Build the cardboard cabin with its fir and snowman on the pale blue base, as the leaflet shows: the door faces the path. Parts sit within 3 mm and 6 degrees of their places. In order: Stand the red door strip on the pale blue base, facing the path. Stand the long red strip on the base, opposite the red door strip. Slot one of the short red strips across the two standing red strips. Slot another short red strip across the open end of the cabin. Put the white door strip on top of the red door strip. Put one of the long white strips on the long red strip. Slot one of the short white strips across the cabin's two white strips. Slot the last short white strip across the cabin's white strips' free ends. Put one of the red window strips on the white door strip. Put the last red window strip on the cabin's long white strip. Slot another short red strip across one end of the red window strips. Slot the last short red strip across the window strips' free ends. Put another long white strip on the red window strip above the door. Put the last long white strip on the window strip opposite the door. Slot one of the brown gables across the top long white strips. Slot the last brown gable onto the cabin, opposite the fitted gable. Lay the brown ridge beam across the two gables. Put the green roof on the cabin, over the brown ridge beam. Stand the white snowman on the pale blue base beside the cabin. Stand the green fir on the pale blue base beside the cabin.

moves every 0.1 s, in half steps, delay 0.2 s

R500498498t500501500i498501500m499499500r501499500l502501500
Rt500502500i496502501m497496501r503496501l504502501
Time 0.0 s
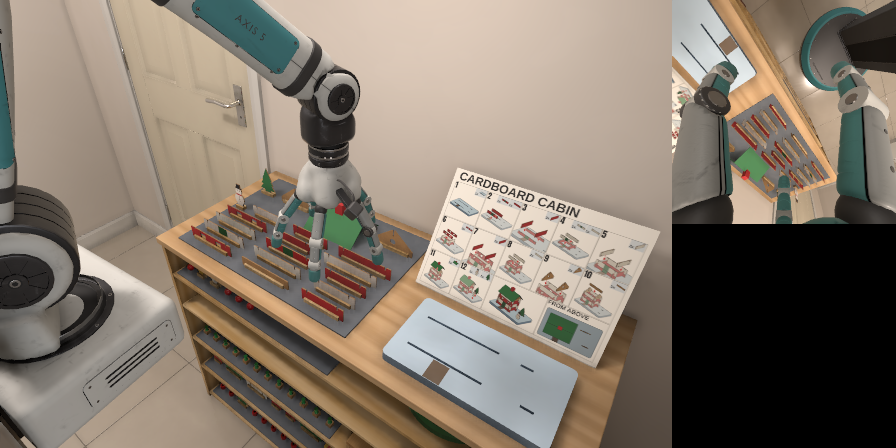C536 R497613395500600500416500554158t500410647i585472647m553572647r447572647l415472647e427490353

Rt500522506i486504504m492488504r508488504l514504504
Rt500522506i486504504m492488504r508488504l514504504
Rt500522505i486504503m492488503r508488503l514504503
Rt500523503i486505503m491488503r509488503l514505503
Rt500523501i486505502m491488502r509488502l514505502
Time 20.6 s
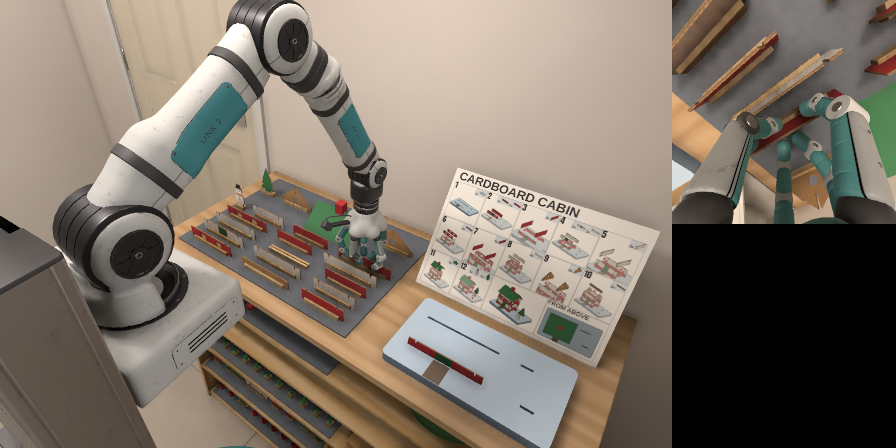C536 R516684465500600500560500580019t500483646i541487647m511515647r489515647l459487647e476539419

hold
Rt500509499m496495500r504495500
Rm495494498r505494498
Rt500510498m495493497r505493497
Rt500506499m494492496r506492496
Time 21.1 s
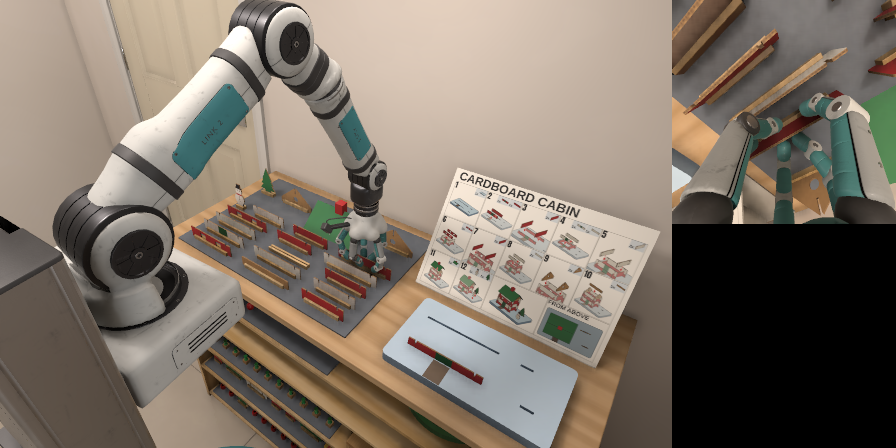C536 R516684465500600500560500580014t500487646i541487647m509513647r491513647l459487647e476539419

Rt500504499m494492496r505492496
Rt500506497r506493496
R498500498t500509495m493492494r507492494
Rt500510494
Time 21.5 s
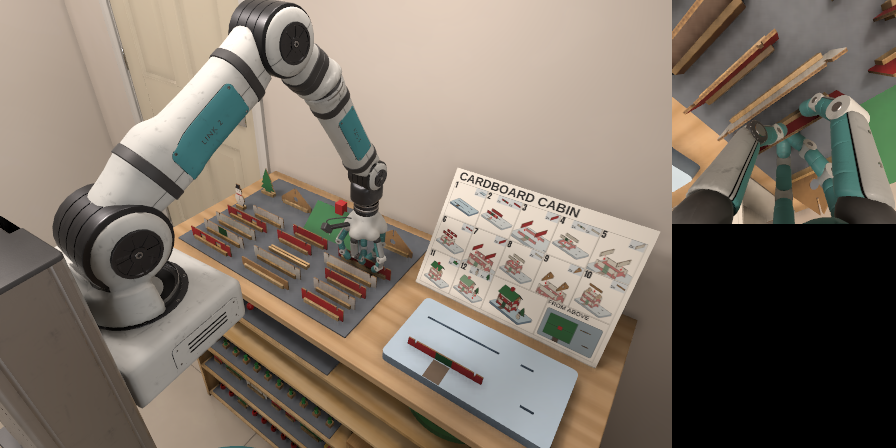C536 R516684465500600500560500580002t500493646i541487647m506508645r494508645l459487647e476539419

Rt500512494r507493495
Rt500512493
Rt500513493
Rt500513492
R500496498
R500488498
R500476498
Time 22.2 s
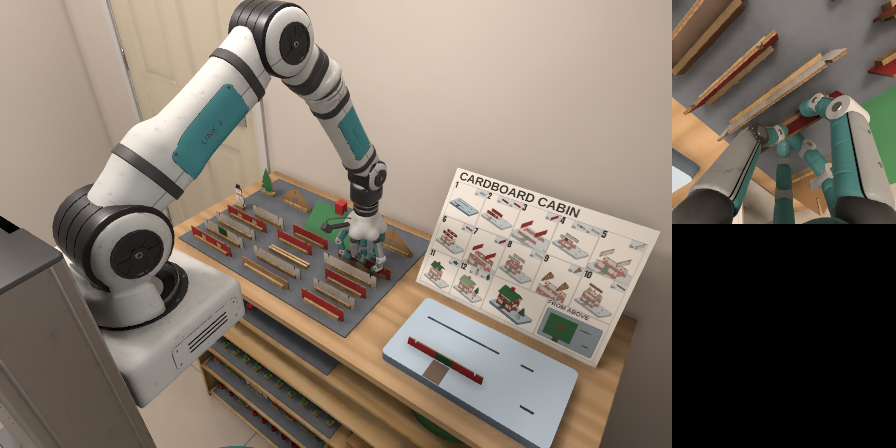C536 R516684465500600500560500580002t500495646i541487647m506509646r494509646l459487647e476539419

R502464498
R504456492
R522456473
R541460450498500500500
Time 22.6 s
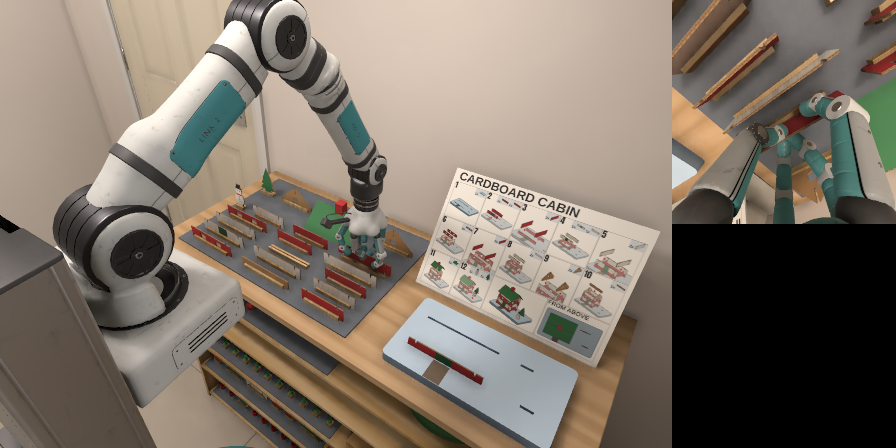C536 R516678465500600500560500580002t500495646i541487647m506509646r494509646l459487647e474535416

R556466433
R564472423498500498500
R567478420
R567480420498500498500
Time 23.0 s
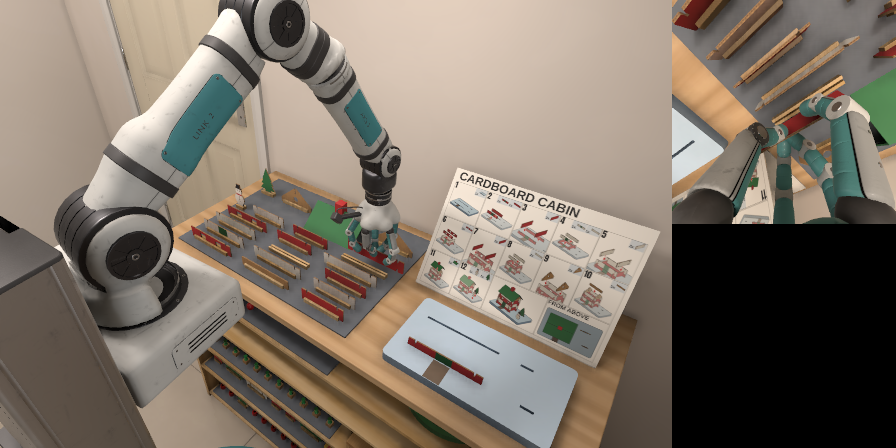C536 R526670454500600500560500580002t500495646i541487647m506509646r494509646l459487647e477530408

R567482420
R566482422498500498500
R566482422498502496500
R567482420
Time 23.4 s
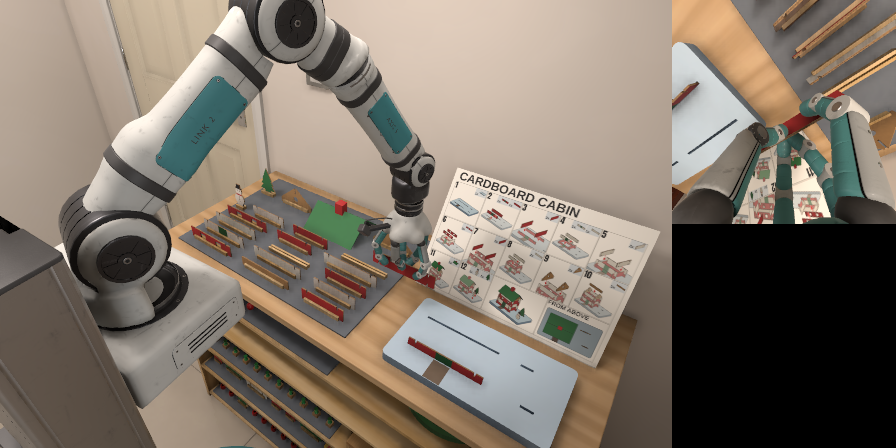C536 R541666436501600499560500580002t500495646i541487647m506509646r494509646l459487647e483528398

R567486420498500498500
R566494422496500498500
R562518427
R552540435498500498500
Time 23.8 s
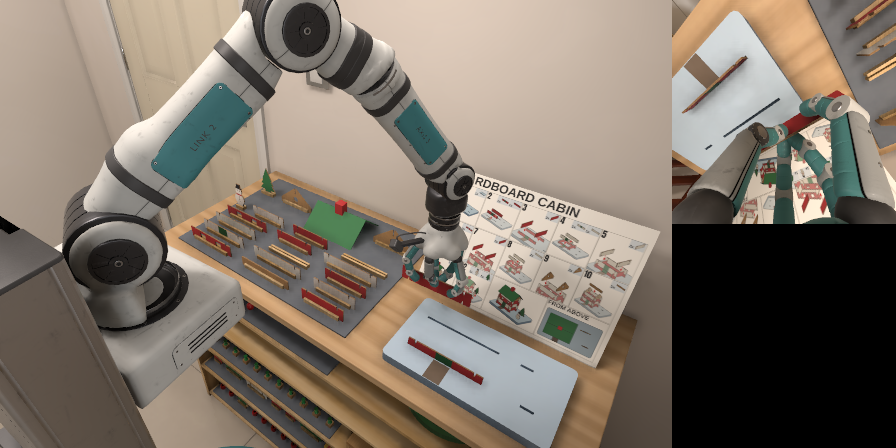C536 R556663419503600498561500579002t500495646i541487647m506509646r494509646l459487647e489530390

R533552456498500496500
R515552479
R504540494
R500524498
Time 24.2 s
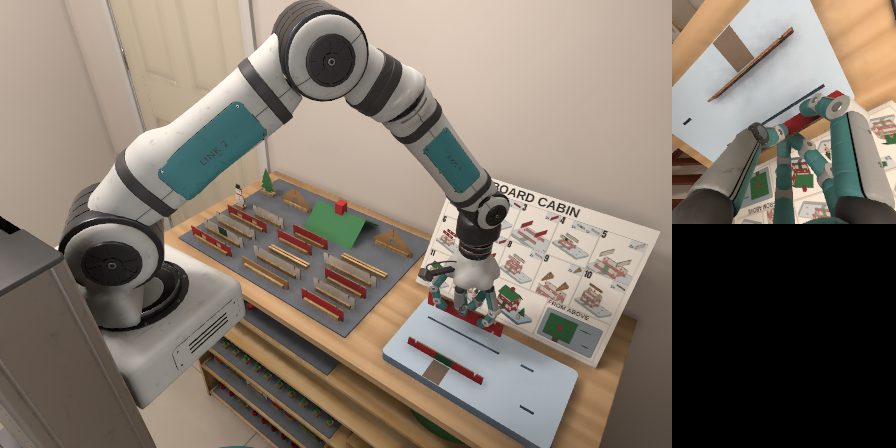C536 R566673407504600497561500579002t500495646i541487647m506509646r494509646l459487647e496538387

R498508498
hold
R498498500
hold
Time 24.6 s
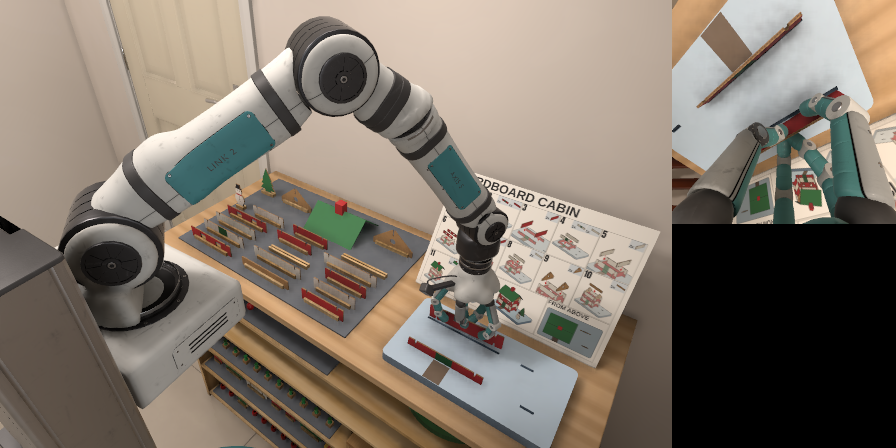C536 R567677406505600496561500579002t500495646i541487647m506509646r494509646l459487647e498540387

hold
R498498500498500500500
R498498500496502500500
hold
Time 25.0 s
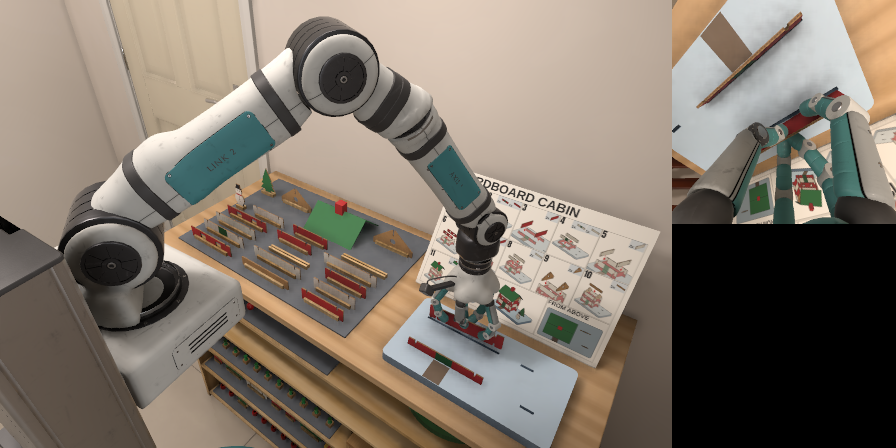C536 R567678407505600496561501579002t500495646i541487647m506509646r494509646l459487647e498540387

hold
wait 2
R496498500
hold
hold
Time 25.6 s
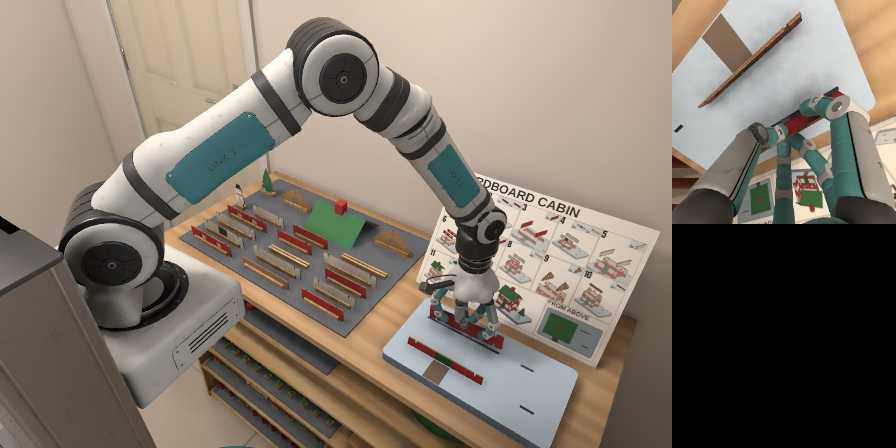C536 R567678407505600495562501579002t500495646i541487647m506509646r494509646l459487647e498540388

hold
R498500500
R498504500
R498508500
R496510500
R496508500
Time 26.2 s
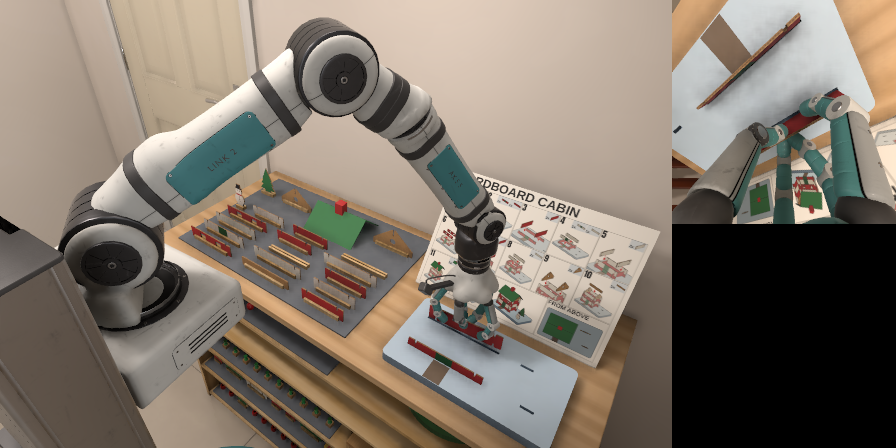C536 R567679407505600495562501579002t500495646i541487647m506509646r494509646l459487647e498541388

R496508500502500500500
R498508500504500502500
R500510498504500504500
R500510498504500506500
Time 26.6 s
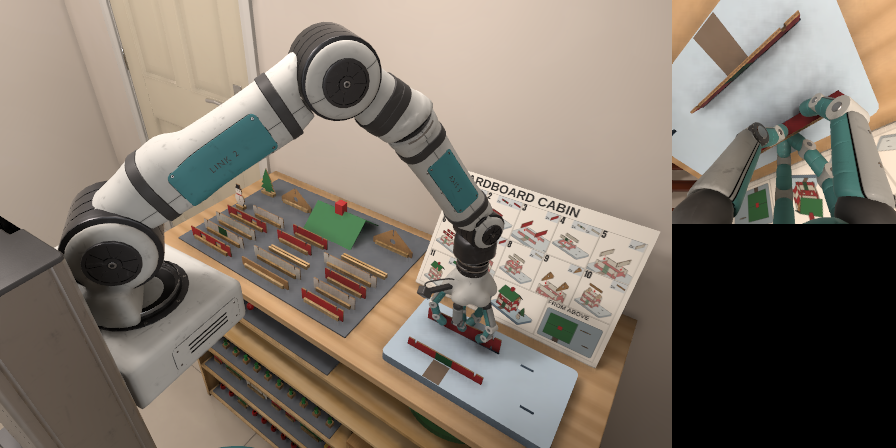C536 R566681407504600495562501579002t500495646i541487647m506509646r494509646l459487647e499543388

R500510498504498504500
R500508498504500504500
hold
hold
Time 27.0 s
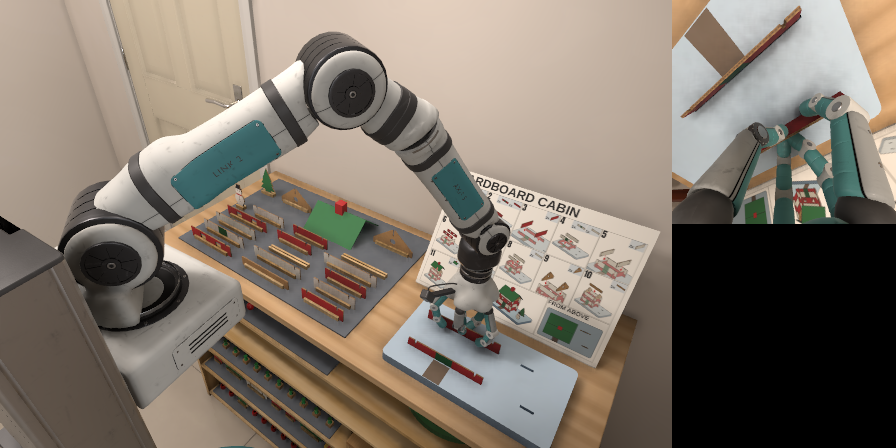C536 R567684407500600498561501579002t500495646i541487647m506509646r494509646l459487647e501546387

hold
Rt500492500m503505500r497505500
hold
Rt500492500m503505500r496505500
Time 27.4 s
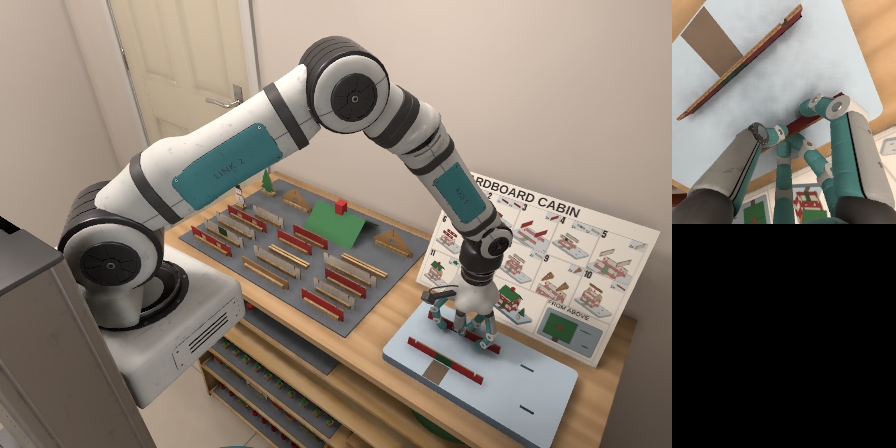C536 R567684407499600499561501579003t500494646i541487647m507509646r493509646l459487647e501546387

Rt500492500m504505500r496505500
Rt500496501m503503501r498503501
Rt500498501m502501501
Rm500500501r500500501
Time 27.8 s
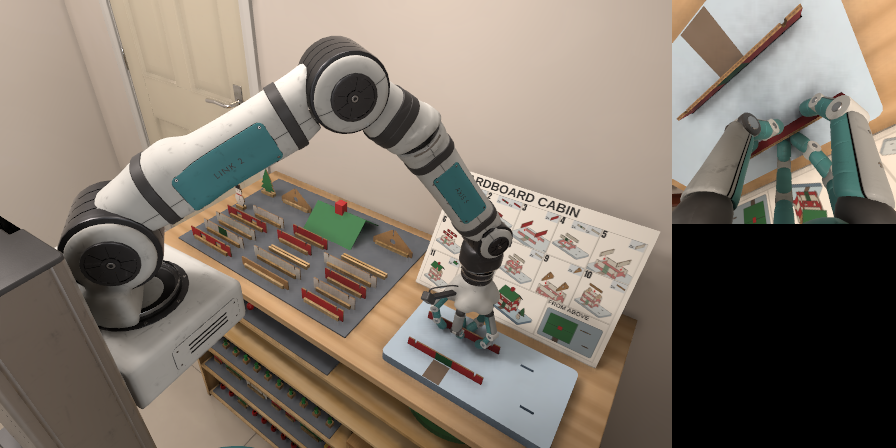C536 R567684407499600499561501579019t500484646i541487647m511515645r489515646l459487647e501546387

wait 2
R496480500
R492462502
R471458514
R446464531
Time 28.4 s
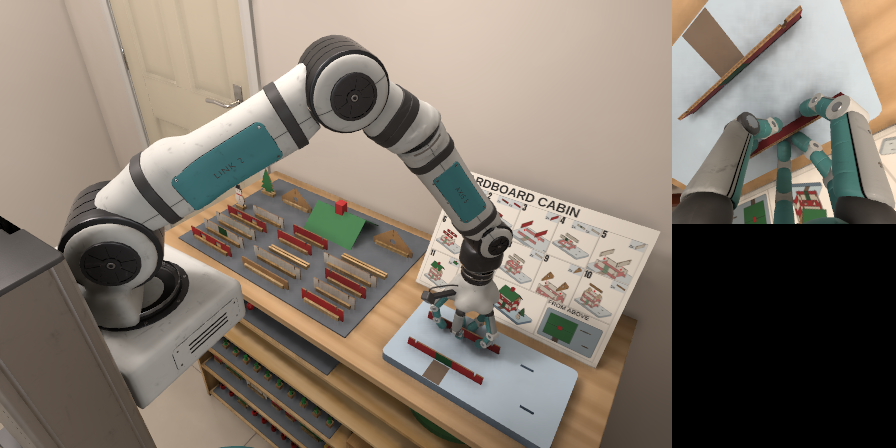C536 R567681407500600499561501579019t500484647i541487647m511515646r489515647l459487647e500543387

R425472546
R411480555500498500500
R407488559
R405490559
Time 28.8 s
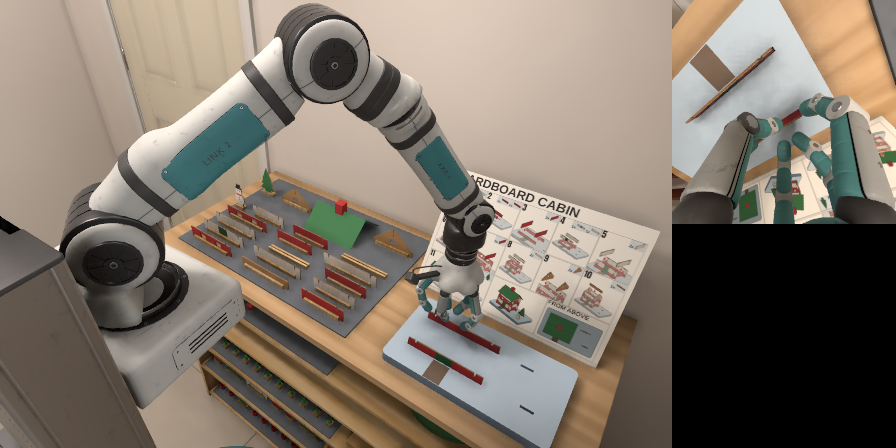C536 R554674415500600499561501579019t500484647i541487647m511515646r489515647l459487647e491533391

R405492557502500500500
R407492557
R407492557
R405492557502498502500
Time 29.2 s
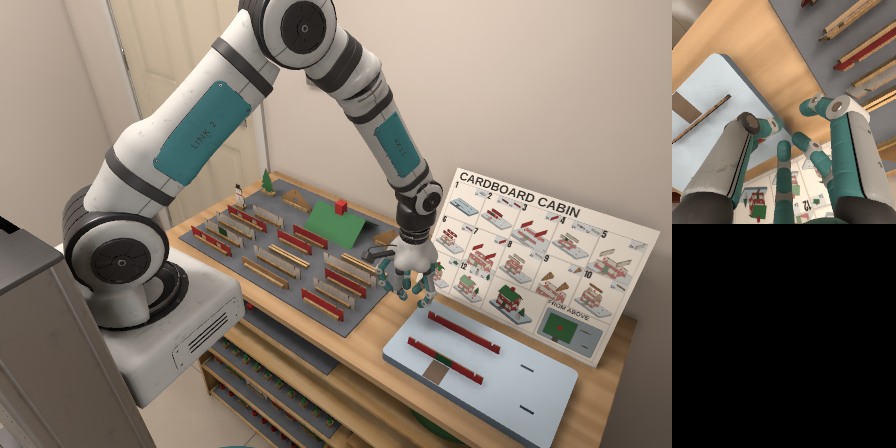C536 R533673428501600499561500579019t500484647i541487647m511515646r489515647l459487647e481526398

R407498557
R411508553
R430520542502500500500
R452530529
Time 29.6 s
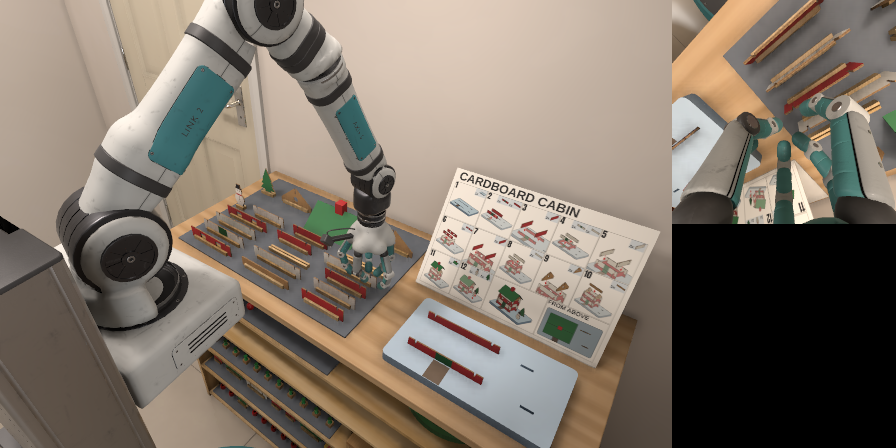C536 R513672441500600499560500580019t500484647i541487647m511515646r489515647l459487647e471523405

R475530513
R492522504
R498510498
hold
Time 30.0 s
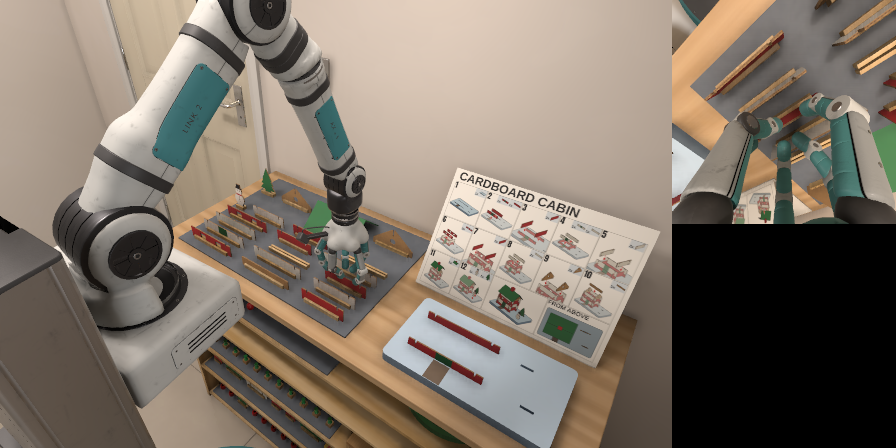C536 R503678446501600500560500580019t500484647i541487647m511515646r489515647l459487647e470526411

hold
hold
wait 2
R502500498
hold
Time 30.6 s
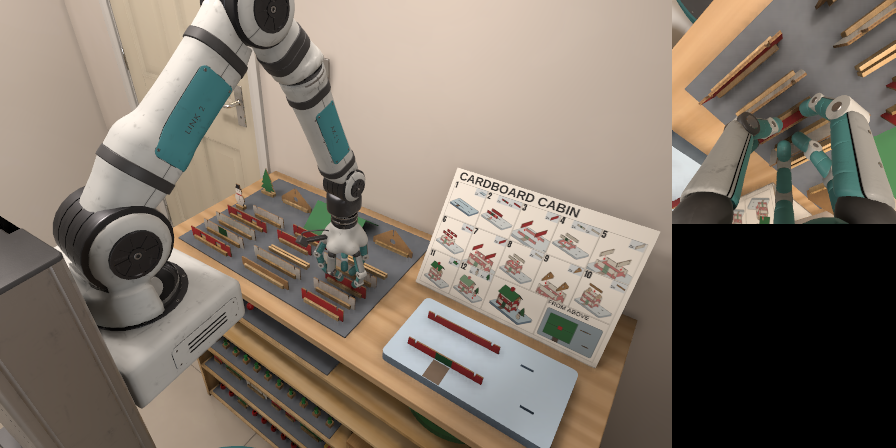C536 R503679446500600500560500580019t500484647i541487647m511515646r489515647l459487647e470527411

hold
R500498498
hold
R500500498
R500510498
R500522498
R500522498
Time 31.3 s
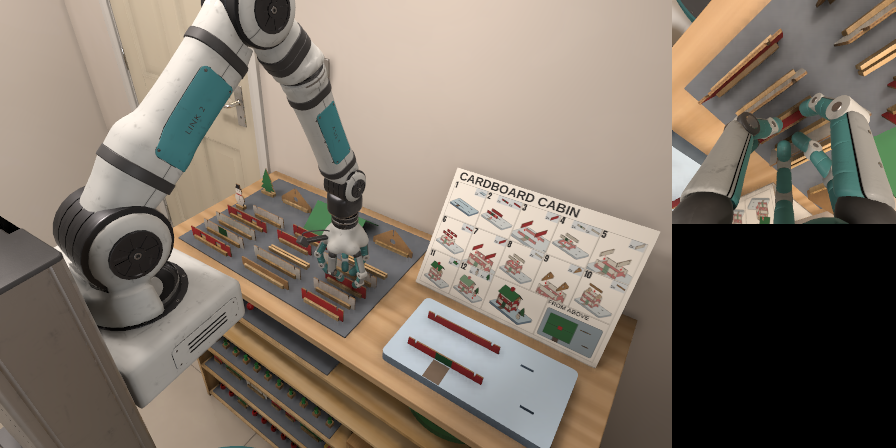C536 R504680446500600500560500580019t500484647i541487647m511515646r489515647l459487647e471528411

R500514498
R498506498
hold
R500498498
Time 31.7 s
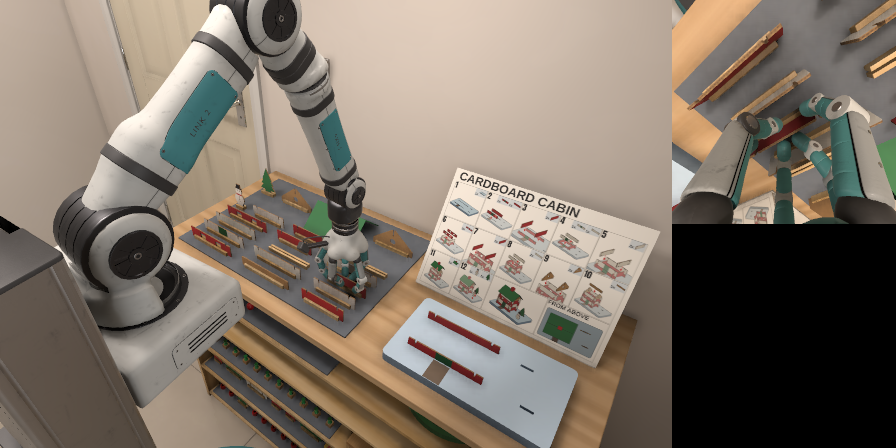C536 R504684446500600500560500580019t500484647i541487647m511515646r489515647l459487647e473530413

hold
Rt500510499m497495500r503495500
Rm496494499r505494498
Rt500510498m495494498r505493497
Rm494492496r506492496
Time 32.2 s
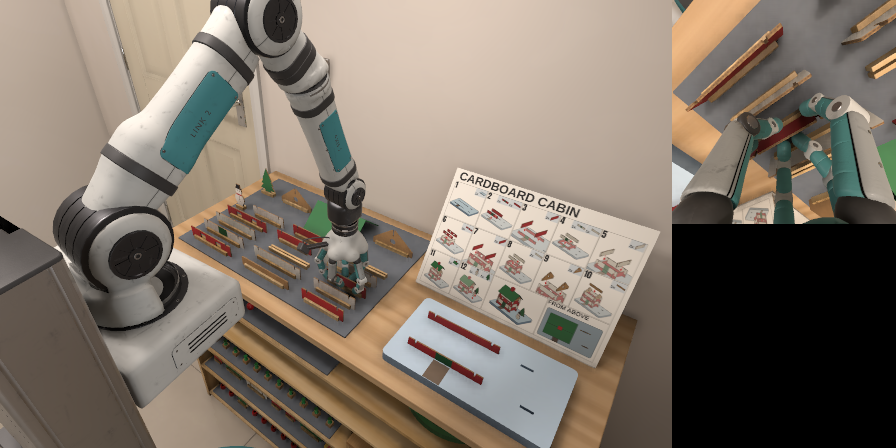C536 R504684446500600500560500580014t500488646i541487647m510513647r490513647l459487647e473530413

Rt500504498m494492495r505492496
Rt500506497m494492495r506492496
Rt500508496
Rt500510495m494494496
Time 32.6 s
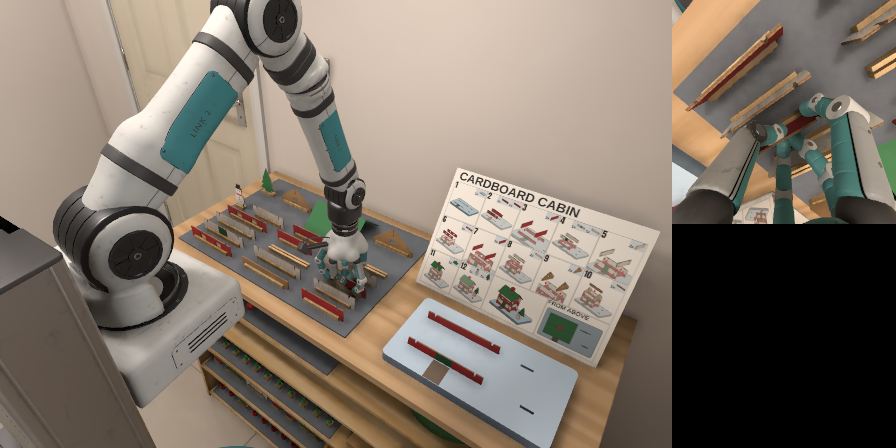C536 R504684446500600500560500580003t500493646i541487647m507508645r493508645l459487647e473530413

Rt500511494r506494495
Rt500512493
hold
hold
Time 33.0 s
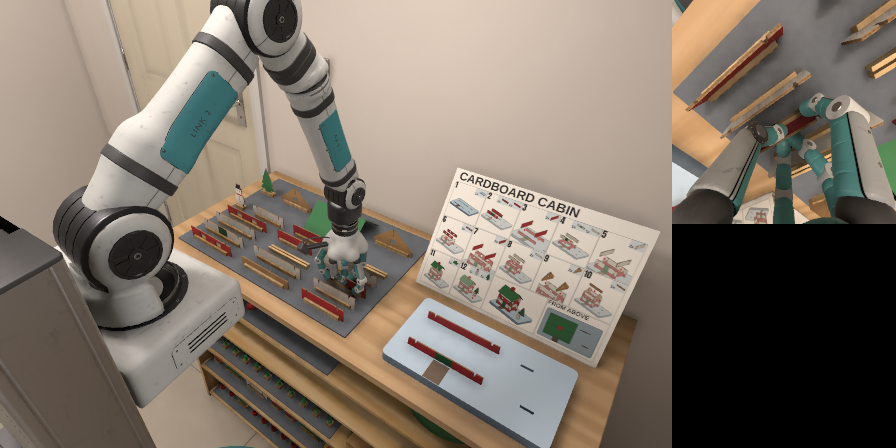C536 R504684446500600500560500580002t500494646i541487647m507508646r494508646l459487647e473530413

R500490498
R500480498
R500470498
R500462498500498500500
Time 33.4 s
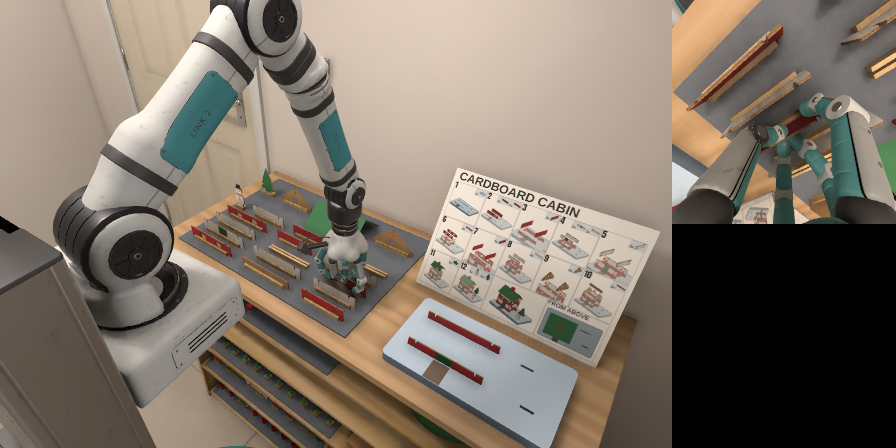C536 R504683446500600500560500580002t500494646i541487647m507509646r494509646l459487647e472529412

R506450492500490500500
R515440483500482500500
R532438470500474500500
R544444460500466502500
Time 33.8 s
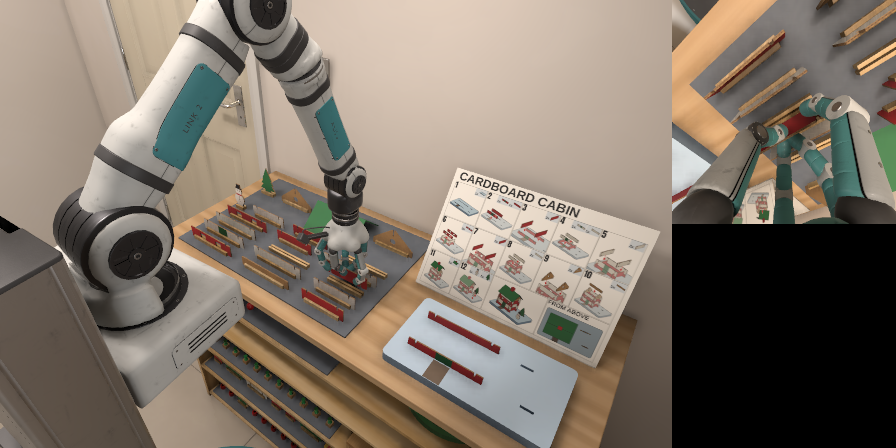C536 R505674445500600500556500583002t500494646i541487647m507509646r494509646l459487647e468522406

R553452453500464502500
R559460451498464500500
R561464449498462498500
R559468447500462500500
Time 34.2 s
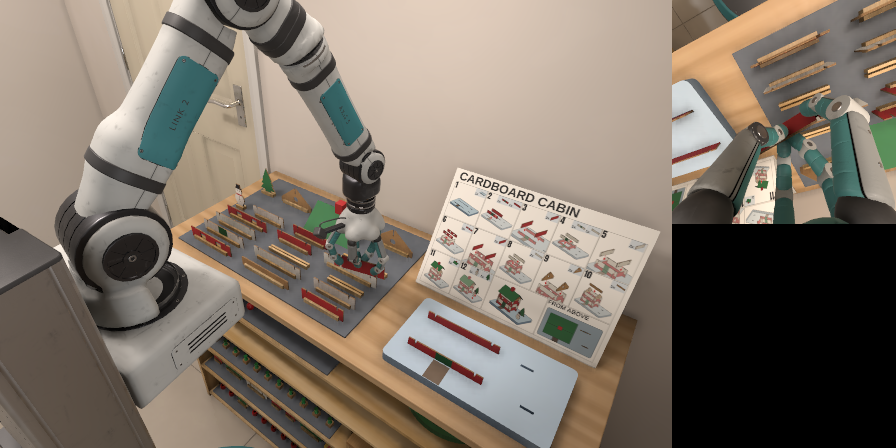C536 R515662437500600501534499594002t500494646i541487647m507509646r494509646l459487647e469517397

R559472445500464500500
R563476445500464498500
R563482445498464498500
R563486445498464500500
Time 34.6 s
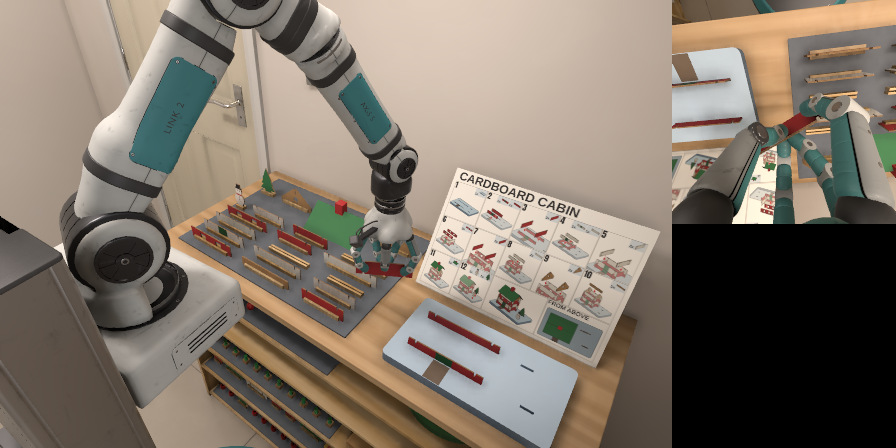C536 R528656425500600501506499600002t500494646i541487647m507509646r494509646l459487647e472516389

R563492443500464500500
R563498443500464500500
R563504443500464498500
R563508445498464498500
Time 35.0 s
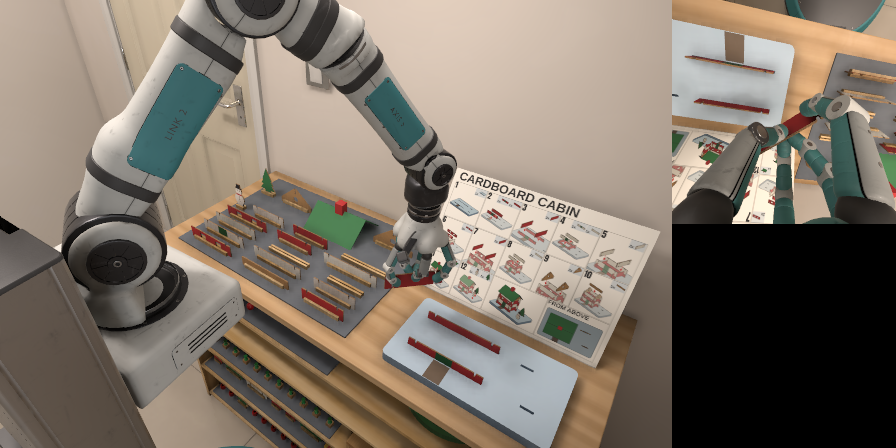C536 R543653413500600501478499598002t500494646i541487647m507509646r494509646l459487647e478519384

R561514445498462498500
R561518445500462498500
R559524445500464500500
R557530449500464500500
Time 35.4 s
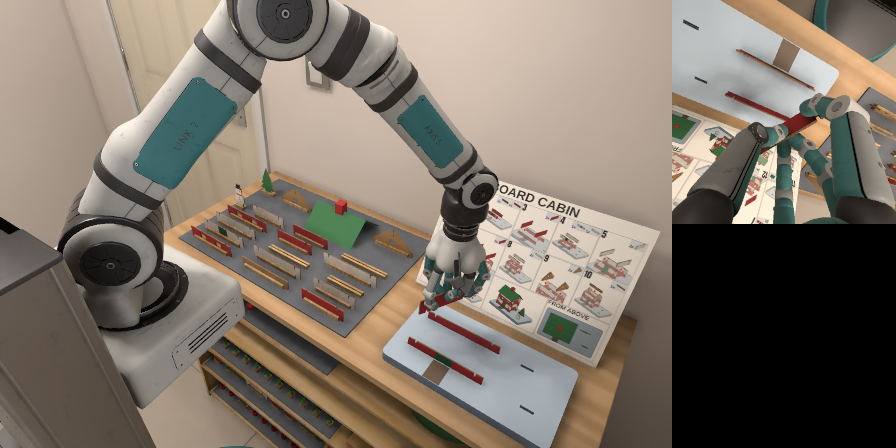C536 R557656401500600500451500587002t500494646i541487647m507509646r494509646l459487647e487525380

R553542455500464498500
R544550460500466498500
R528550472500470498500
R515544485500476498500
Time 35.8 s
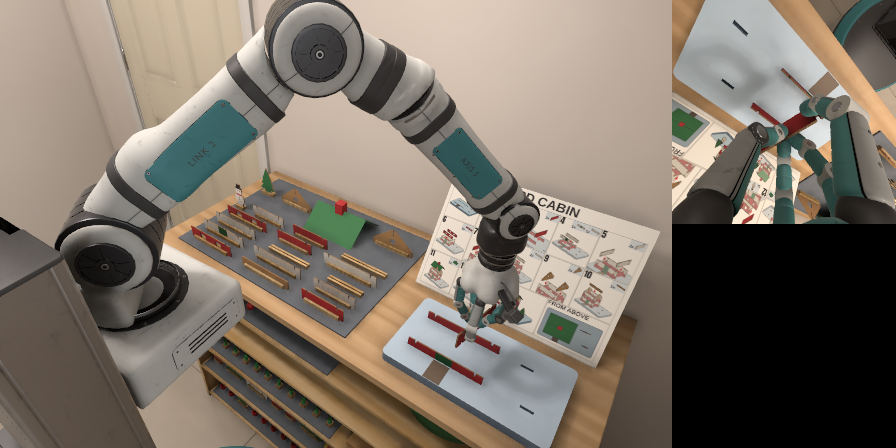C536 R570664391499600501429499571002t500494646i541487647m507509646r494509646l459487647e497535376

R504530494
R500518498
R498506498498500498500
hold
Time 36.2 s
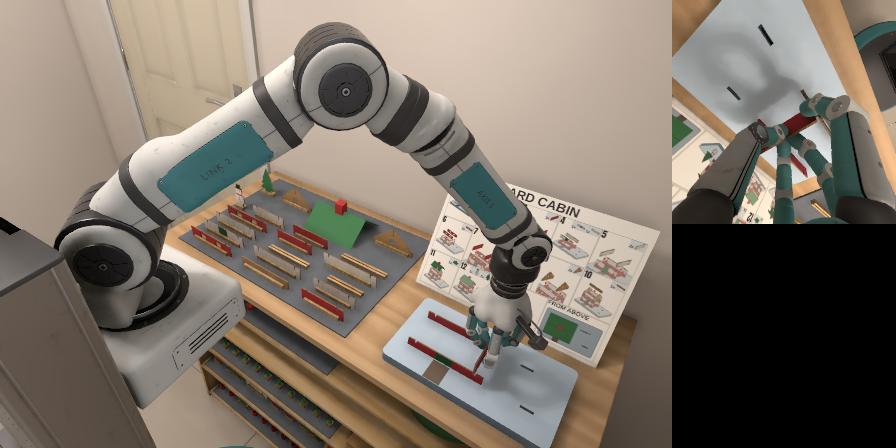C536 R573673388500600501420499560002t500494646i541487647m507509646r494509646l459487647e501540376

hold
hold
hold
R496498502
hold
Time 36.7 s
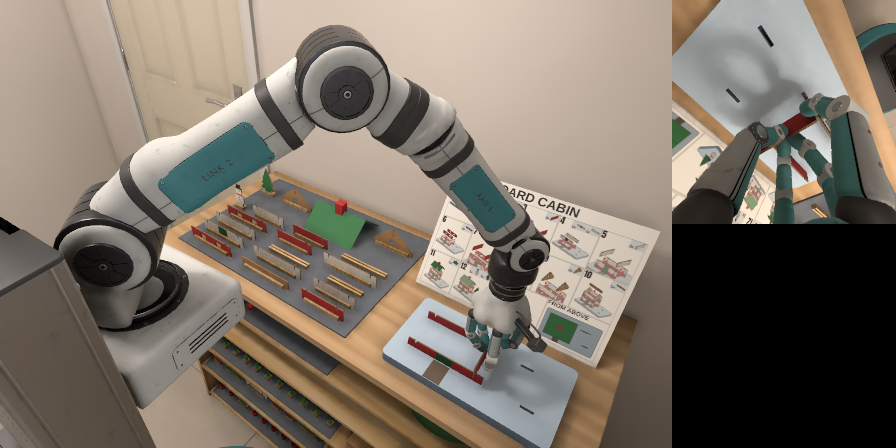C536 R573674388500600500420500560002t500494646i541487647m507509646r494509646l459487647e501540376

hold
hold
R496502500502500502500
R498508500
R498514500
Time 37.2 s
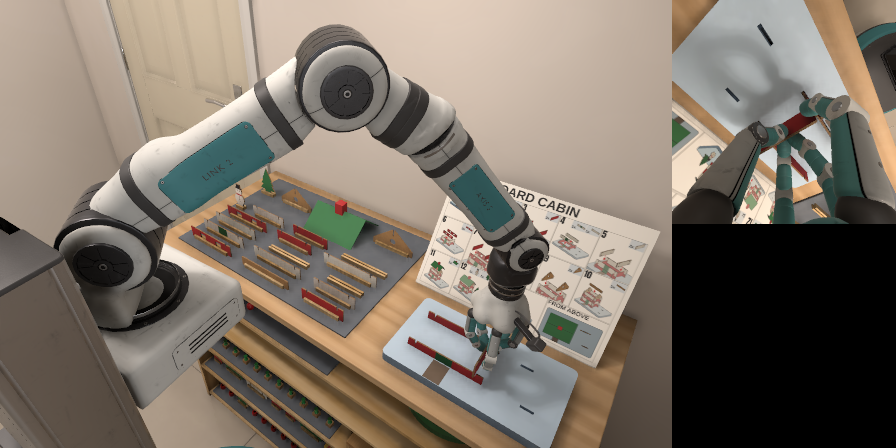C536 R573674388499600500420499560002t500494646i541487647m507509646r494509646l459487647e501541376

R498514500
R498510500
R498508498
hold
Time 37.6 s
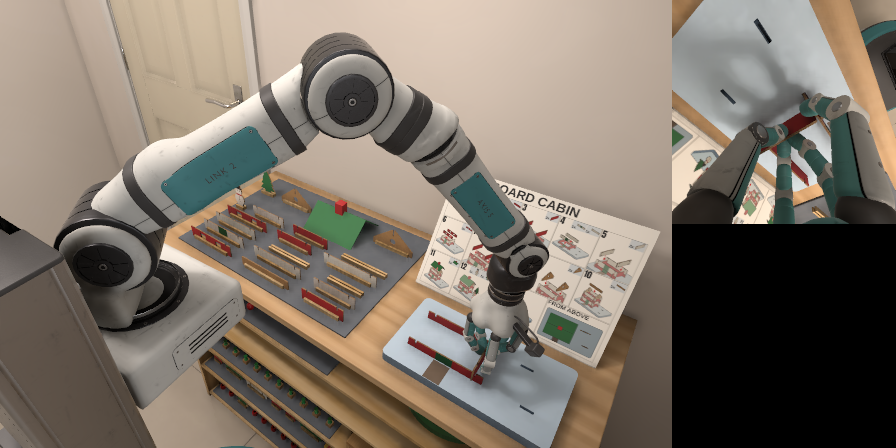C536 R573678388499600501420499560002t500494646i541487647m507509646r494509646l459487647e502543376

hold
hold
hold
R498502500
R498506500
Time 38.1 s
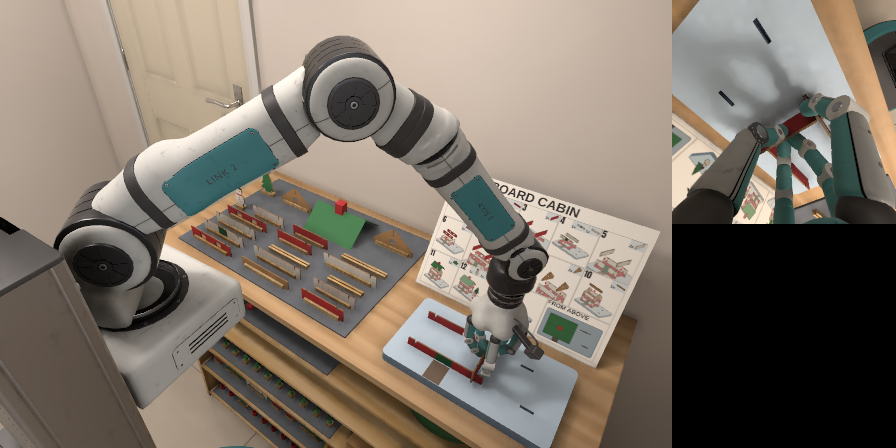C536 R573678388499600501420499560002t500494646i541487647m507509646r494509646l459487647e502543376

R498506500
hold
hold
hold
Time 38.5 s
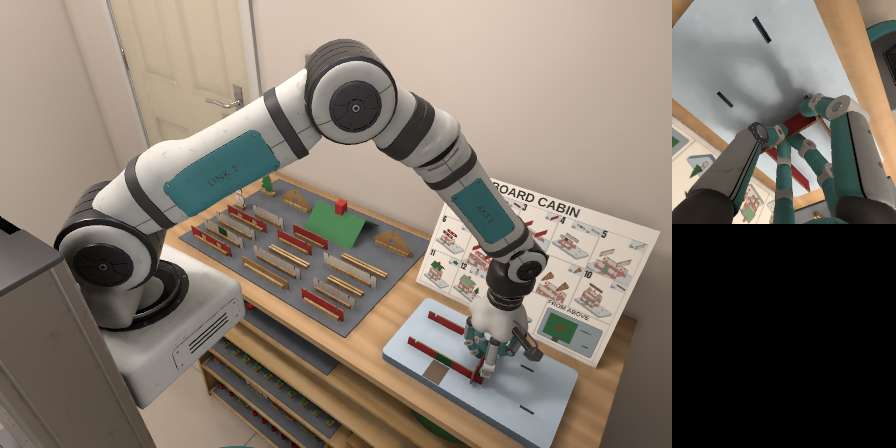C536 R573680388499600501420499560002t500494646i541487647m507509646r494509646l459487647e503544376

hold
Rt500492500m503505500r497505500
hold
Rt500492500m503505500r497505500
Rt500492500m504505500r496505500
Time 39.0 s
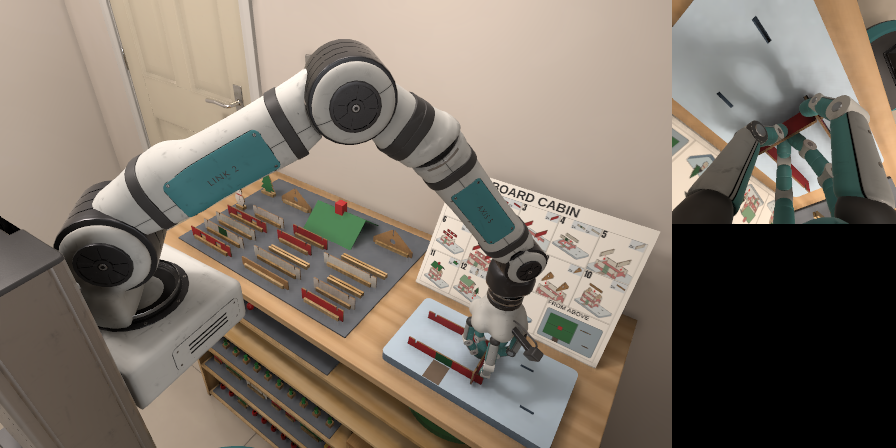C536 R573680388499600501420499560009t500490645i541487647m508511646r492511645l459487647e503544376

Rt500496501m502503501r497503501
Rt500498501r498501501
Rm500500501r500500501
hold
